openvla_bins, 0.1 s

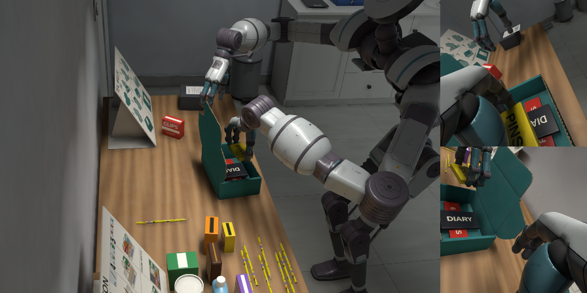R -23 -186 1983, -11 86 49, -47 39 -79, 88, tips 21 3 153, 30 112 155, 5 112 155. L 71 8 1734, -7 82 57, 44 54 -72, 79, tips 22 -5 153, 30 -105 154, 6 -105 154. Base. Camera 1147, 7 -83 -56

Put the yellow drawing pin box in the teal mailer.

128 128 128 128 128 128 189 128 128 128 128 128 128 128 128 128 127 129 143 127 135 132 139 128 128 128 128 128 128 128 128 128 128 128 128
